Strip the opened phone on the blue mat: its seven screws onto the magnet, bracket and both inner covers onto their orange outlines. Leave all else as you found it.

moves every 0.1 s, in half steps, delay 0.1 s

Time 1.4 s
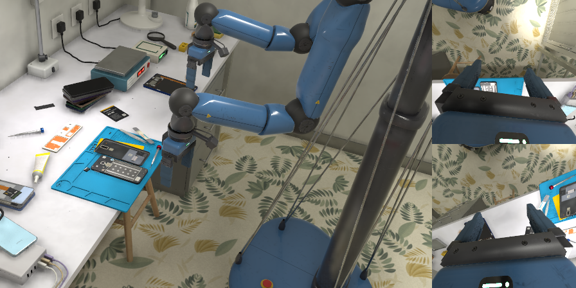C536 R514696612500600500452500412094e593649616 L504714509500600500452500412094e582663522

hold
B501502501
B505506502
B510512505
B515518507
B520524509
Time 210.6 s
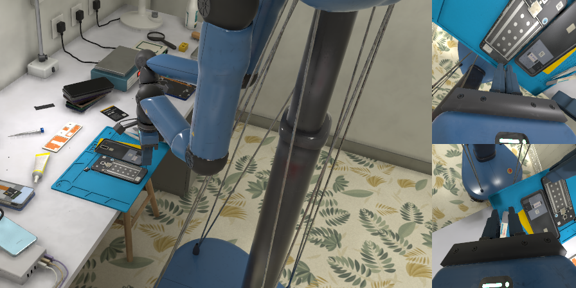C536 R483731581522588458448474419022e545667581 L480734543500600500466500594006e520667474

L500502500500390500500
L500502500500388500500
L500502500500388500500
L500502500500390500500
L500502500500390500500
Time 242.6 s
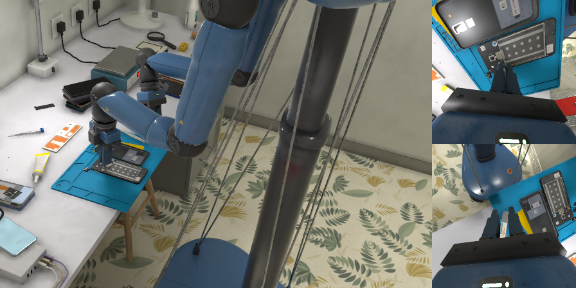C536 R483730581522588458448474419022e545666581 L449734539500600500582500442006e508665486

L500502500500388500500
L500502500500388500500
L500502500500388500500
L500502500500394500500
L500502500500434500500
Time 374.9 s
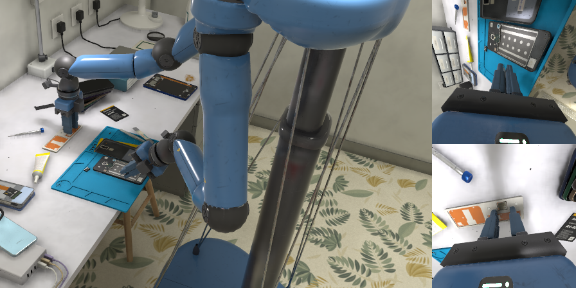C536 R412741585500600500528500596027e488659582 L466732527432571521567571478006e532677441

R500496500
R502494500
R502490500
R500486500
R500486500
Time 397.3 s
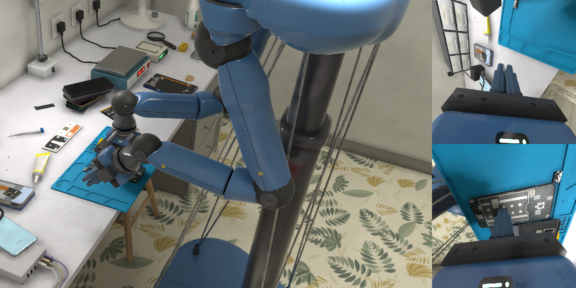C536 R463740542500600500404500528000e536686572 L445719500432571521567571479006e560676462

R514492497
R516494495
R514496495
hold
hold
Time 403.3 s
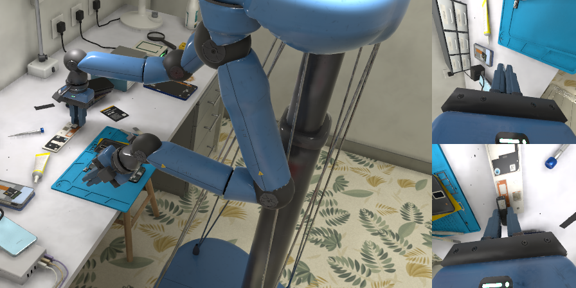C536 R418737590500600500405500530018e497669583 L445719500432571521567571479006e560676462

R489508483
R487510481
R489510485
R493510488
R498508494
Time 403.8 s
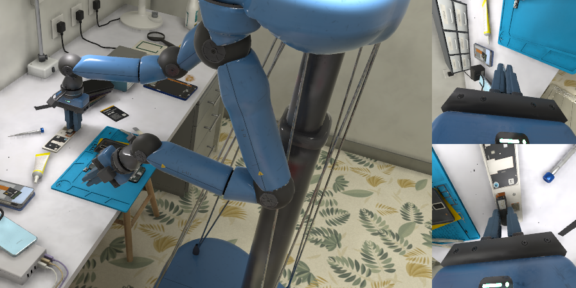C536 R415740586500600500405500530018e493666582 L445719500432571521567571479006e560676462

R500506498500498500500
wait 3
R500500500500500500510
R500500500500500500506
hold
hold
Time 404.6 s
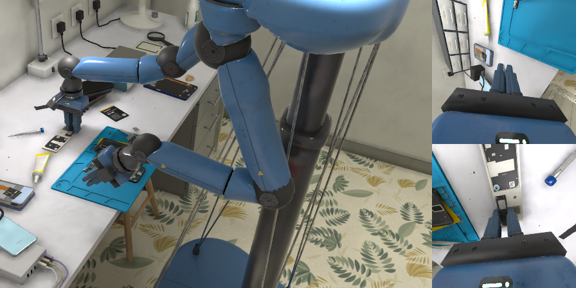C536 R414741585500600500404500529018e493665581 L445719500432571521567571479006e560676462

hold
hold
R500498500
R500494500
R500490500
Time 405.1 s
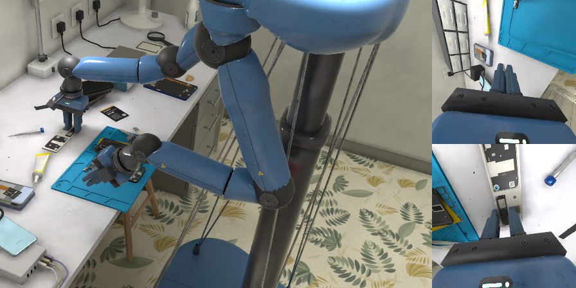C536 R414741585500600500404500529024e493665581 L445719500432571521567571479006e560676462

R500488500
R500486500
R502486500
R502490500
R500494500
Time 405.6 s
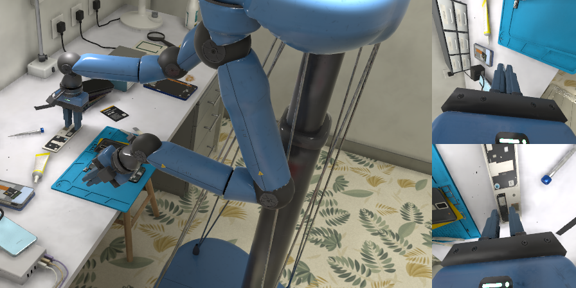C536 R414737585500600500404500529024e493666581 L445719500432571521567571479006e560676462

hold
hold
hold
L507502512498510496500
L513504523494520492500
L518506535489530489500
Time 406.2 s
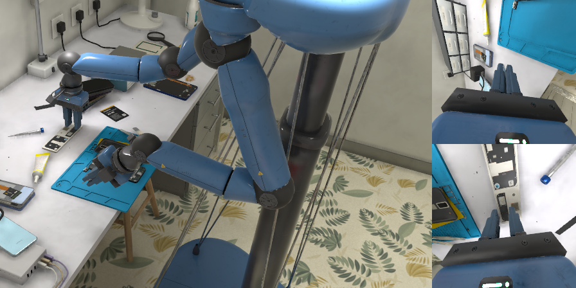C536 R414737585500600500404500529024e493666581 L445719501434572522568570477006e560677462

L521506545487538487500
L523508551489542485500
L527508553491544486500
L527508551493546488500
L527506551495546488500
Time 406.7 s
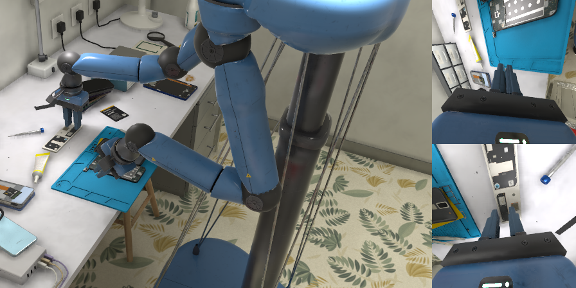C536 R414737585500600500404500529024e493666581 L451721513453581534561558447006e552680462

L527506551497546490500
R504500500498502500491 L527506551500546492500
R518494493494502502500 L527506551502548494500
R537486486488500503500 L527504551506548494500
R559478479480500505500 L527504551508546496500
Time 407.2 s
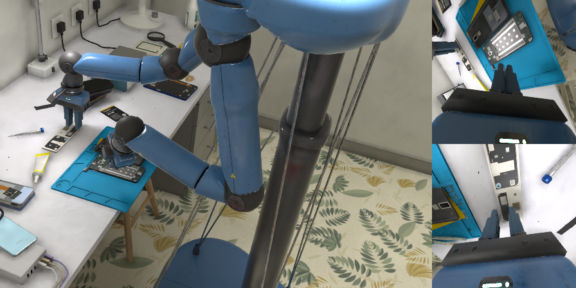C536 R416737585499600498405500530024e496668581 L459723527478585548536553423006e543683464

R574474472474500508500 L527502551510546497500
R584476467472500508500 L527502551512546499500
R588480465470500508500 L527502551514544499500
R590482465471500510500 L525502547516542501500
R590482465471500510500 L523502543516538501500
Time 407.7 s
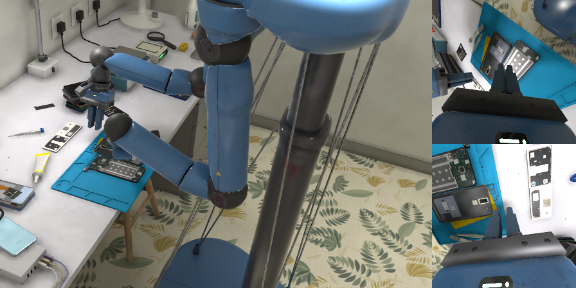C536 R436730577492597476405500530015e520681582 L466724541504580560502560420006e534686468

R590480465470500508500 L518502535516530501500
R590480465470500508500 L516500527514524501500
R590486465468500508500 L511498519510516501500
R588494465468500508500 L507500514506510502500
R576504462472500508500
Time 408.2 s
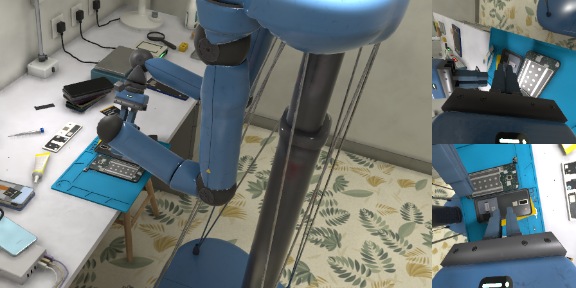C536 R461726567484585450405499530015e548687579 L471724550520571567481570431006e528687471

R560512458478500505500 L500500502500502500500
R530518458488500503500
R502518460
R492508468498500500500
R493498480498500500486
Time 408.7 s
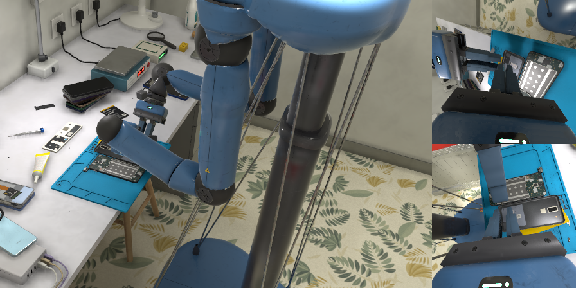C536 R473729556480575438405500531015e563687576 L471725551522571567478571433006e527687471

R498496492
R500496498 L502498500
hold
hold
hold
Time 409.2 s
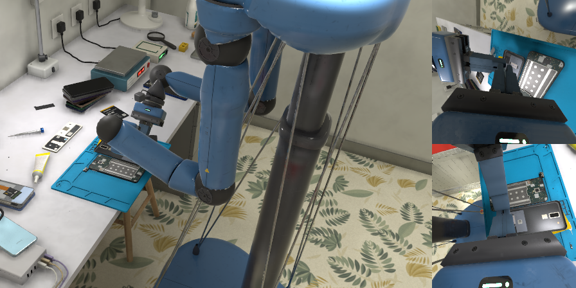C536 R472728554480575437405500531003e563687577 L471724551522571567478571433006e527687471

hold
hold
hold
L500500500500498502515
hold
hold
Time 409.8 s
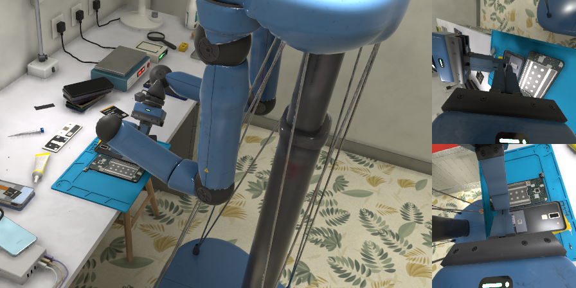C536 R472728554480575437404499530001e562687577 L471724551522571567478571433006e527687471

hold
hold
hold
L500492492
L495480480
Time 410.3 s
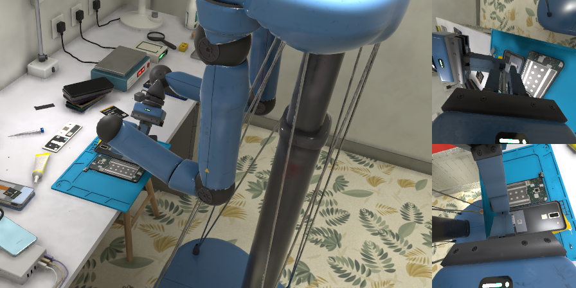C536 R472728554480575437405500530000e562687577 L471724551522571567478570432021e527687471

L488464465
L485450451
L483444449
L485448453
L488458461
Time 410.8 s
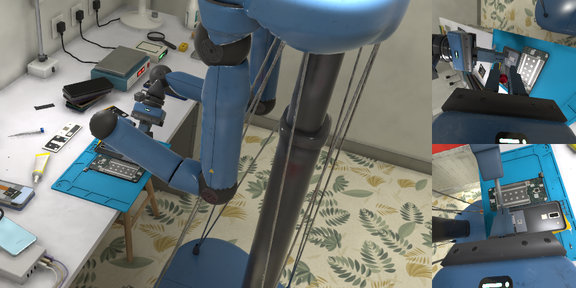C536 R472728554480575437405500531000e562687577 L467712539521571567479571432021e528687472

L490470471
L495480482
L498490492
hold
hold
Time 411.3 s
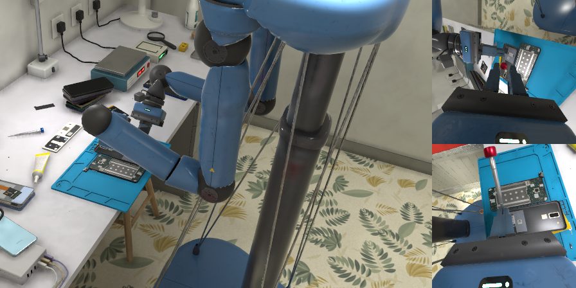C536 R472728554480575437405500531000e562687577 L466706534521571567478571432021e527687473

R502502498509484512500 L493506490498498506538
R506504496519466523500 L485514477495496512500
R508504496528448532500 L478518463491494521500
R510504495534436540500 L471522454490490527500
R510504495534428540500 L469524450488490531500
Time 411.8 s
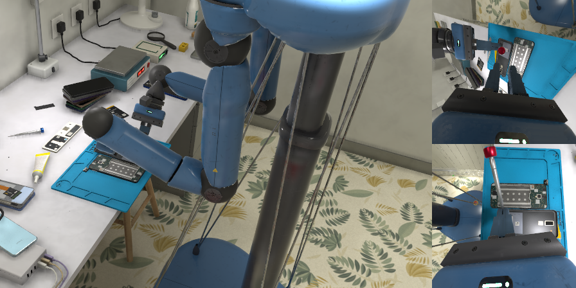C536 R473729553482580443402483506000e563687577 L462709529513575565474566429021e530687473

R512504495534422538500 L467524450488490531500
R510504495534418536500 L469522452490490529500
R512506493534418534500 L471522454490490529500
R510504493532416530500 L474518461491490525500
R512504495531414524500 L480514469493492518500
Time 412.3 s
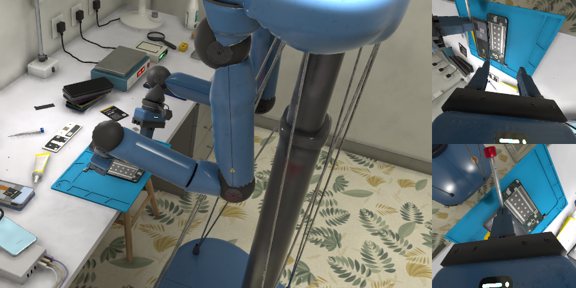C536 R476731552487591460437462432000e562687579 L454716515485581557465550421059e540685473

R510504497531414520500 L487510477495496514500
R510504495529412518500 L491506484497496510500
R510504495527410514500
R512504495527410510500 L498500498
R512506495525410509500
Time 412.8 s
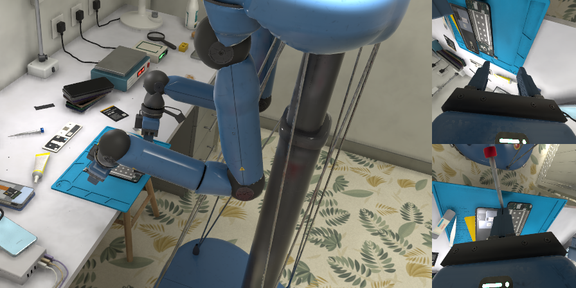C536 R479732550494598480517482403000e559687580 L450718510473580553463542417059e545683474

R510508495522410505500
R508510496520412501500
R508514498516418499500
R506526498510432497500
R502536500504448498500
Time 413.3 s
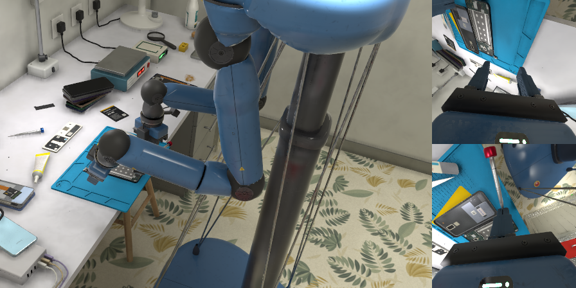C536 R481735549500600499588500452000e555687580 L450718510473580553464542417059e545684474

R500534500502472500500
R500524500500490502500
R500512500
hold
hold
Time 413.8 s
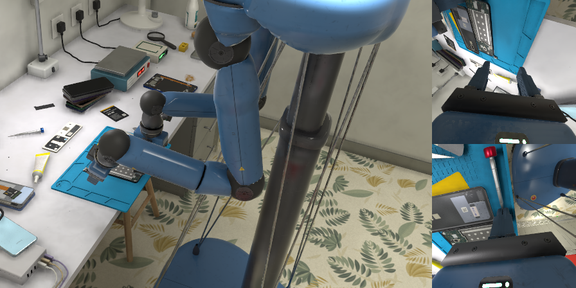C536 R482742549500600500595500470000e555687580 L450718510473580553464542417059e545684474

R500498500500502500510
R500500500500500500509
hold
hold
hold
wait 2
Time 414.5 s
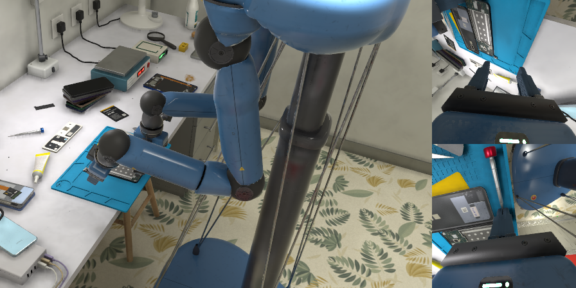C536 R482742549500600500595500470000e555687580 L450718510473580553464542417059e545684474

hold
R500494500
R500476500500502500500
R498458506498506502531
R494454530493520512500
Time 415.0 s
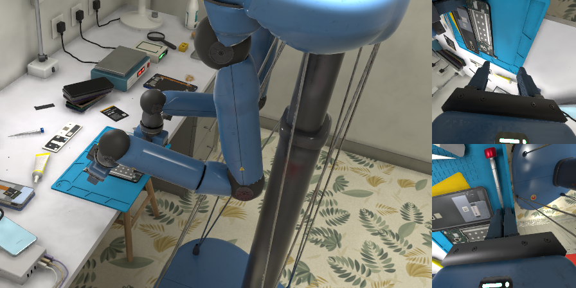C536 R482740549500600500595500469009e555687580 L450718510473580553464542417059e545684474

R489462553485536521500
R488470563481544523500
R488474563481544523500
R489478553483536521500
R490482543485528517500
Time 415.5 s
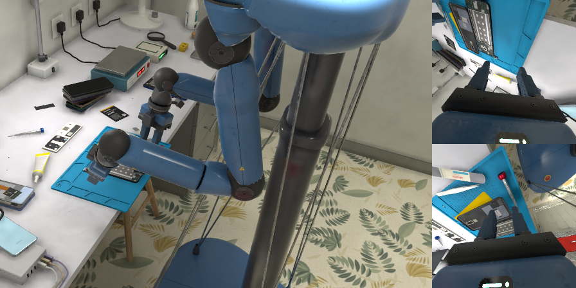C536 R478729564478597489578510438040e570685580 L450718510473580553463542417059e545684474

R492488529489520511500
R495492518492512506500
R499496510496506502500
hold
hold
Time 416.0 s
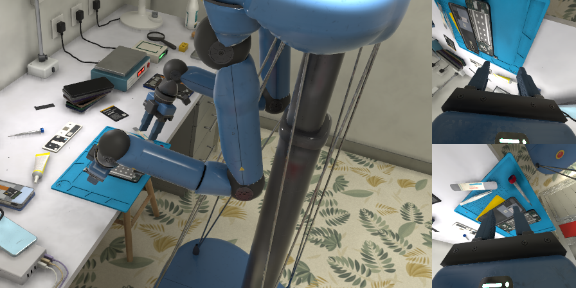C536 R477727570470594484568510427040e574685578 L450718510473580553464542417059e545684474

hold
hold
hold
hold
hold
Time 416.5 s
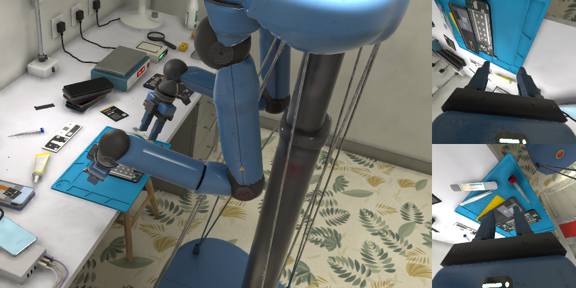C536 R477727570470594484568510427040e574685578 L450718510473580553464542417059e545684474

hold
hold
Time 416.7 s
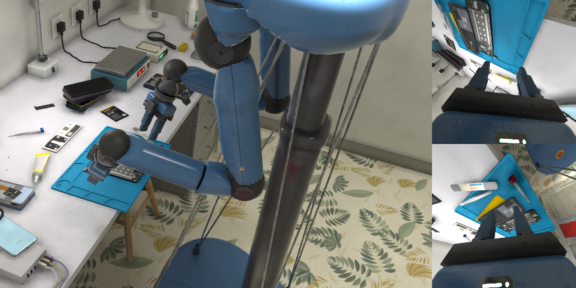C536 R477727570470594484568510427040e574685578 L450718510473580553464542417059e545684474

hold
hold
R500500500
done
